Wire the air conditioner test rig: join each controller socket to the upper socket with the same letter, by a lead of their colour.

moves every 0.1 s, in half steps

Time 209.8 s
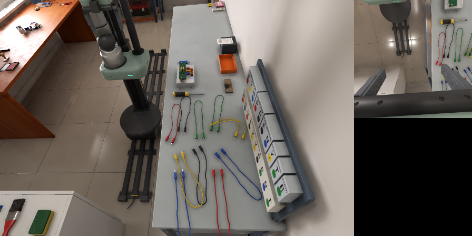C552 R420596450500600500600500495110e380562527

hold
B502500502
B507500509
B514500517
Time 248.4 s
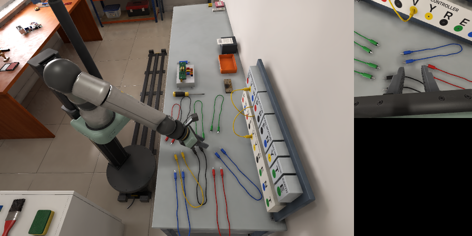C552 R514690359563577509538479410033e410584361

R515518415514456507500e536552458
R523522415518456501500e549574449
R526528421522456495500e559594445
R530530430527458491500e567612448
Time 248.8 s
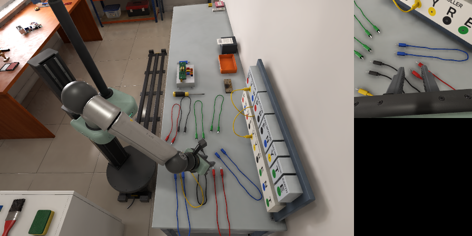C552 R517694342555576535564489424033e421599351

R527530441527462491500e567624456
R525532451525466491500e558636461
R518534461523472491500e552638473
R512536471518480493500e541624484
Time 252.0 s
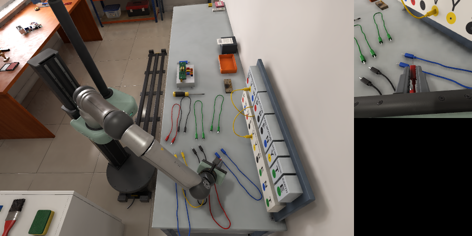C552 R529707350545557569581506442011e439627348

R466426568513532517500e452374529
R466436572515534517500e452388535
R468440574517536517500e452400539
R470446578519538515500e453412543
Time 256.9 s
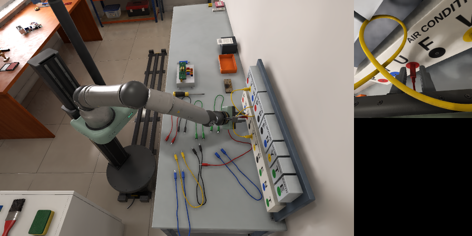C552 R568702403583545532496562421025e452616371

R447474483500500500521
R425476488
R406482497500500502500
R406486495498508508500
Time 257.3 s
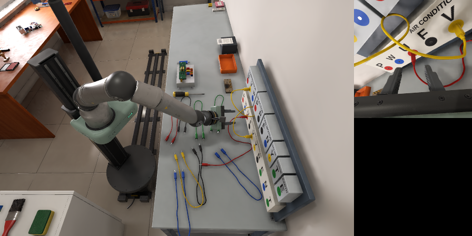C552 R552697401583546531496562421046e443603371

R417490487497516518500
R429492486497522524500
R439496481499526526500
R449496481501526526500
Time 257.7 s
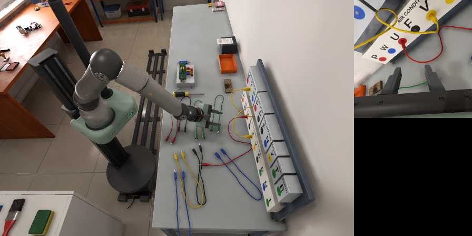C552 R535695397579559517474558423046e435588381

R455496479503526526500
R459496480505528526500
R463498480507530526500
R467498478507530524500
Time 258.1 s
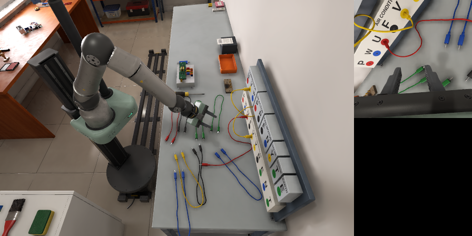C552 R526695393568573504448553433046e430580391

R469498476509530523500
R473498476511532521500
R475498475511534521500
R477500477513536519500
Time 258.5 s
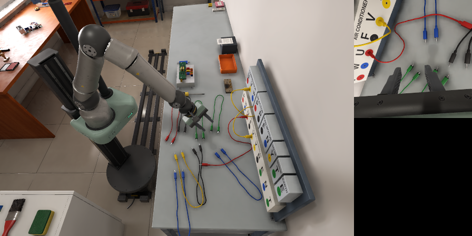C552 R520694388557582496428548450046e428577397

R479498477515538517500
R481498475515538515500
R481500475513538515500
R483500473513542513500e508502529
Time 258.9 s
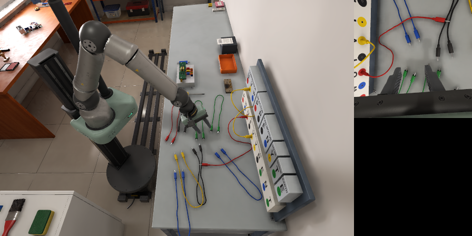C552 R515694382543590490410541482046e428577401

R485500475513544511500
R489500475512544509500
R490502471512546509500
R492502471512548509500
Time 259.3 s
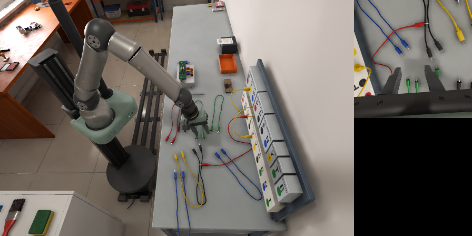C552 R513694376532594486408534518046e431578406

R494502472510548509500
R496504472508550506500
R496504472506550506500
R495504474504550508500
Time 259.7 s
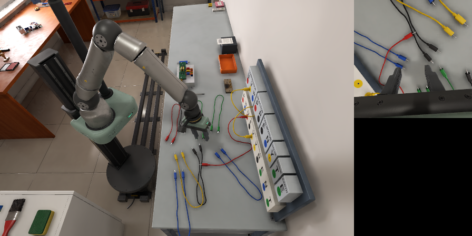C552 R511695370521596483420527553046e435581409

R495506474503552510500
R498506472503554510500
R498506472503554510500e539534514
R499508474503552512500e541540510
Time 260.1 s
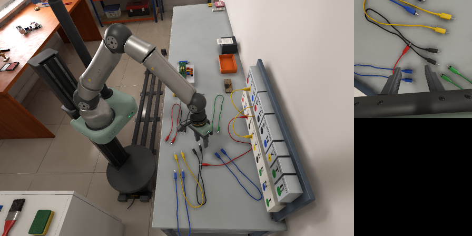C552 R511696364505598480446519582046e443587413

R499510476503552514500e542544500
R501512476505552514500e542548492
R501512476505552514500
R503514478507552514500
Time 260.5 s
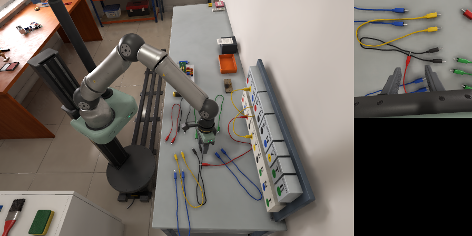C552 R511698359487598485481512597046e452598412

R503514478509550517500
R505516480509550517500
R507520482509550517500
R507524482513548515500
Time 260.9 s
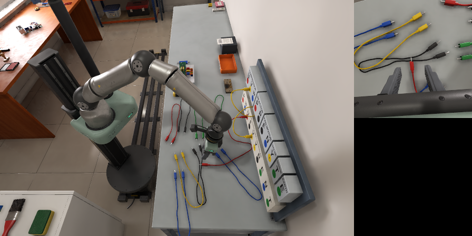C552 R512701354472596500518506598046e460611403

R509526484513546513500
R511528487512536509500
R511528491508522506500
R506518494504510502500
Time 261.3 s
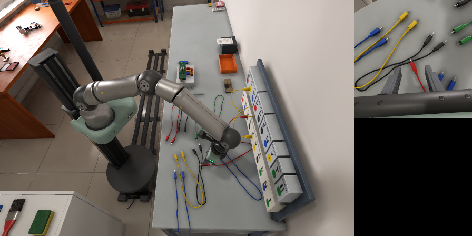C552 R514707351466593516544500590046e464624392

hold
hold
R500500498500500500500
hold
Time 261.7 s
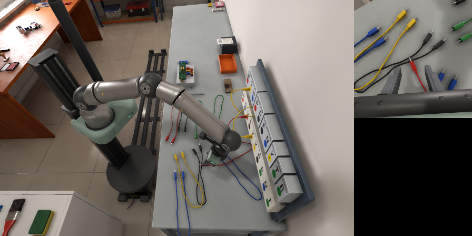C552 R515708351466593517545500589046e464625391

hold
R496522502500500500485
R492544504
R492558504
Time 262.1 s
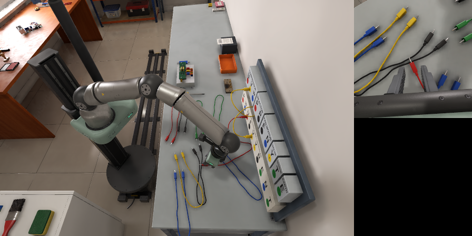C552 R514713351466593517545500589031e465627391

R494560504e510528507
R496552502
R498534502
R500520500
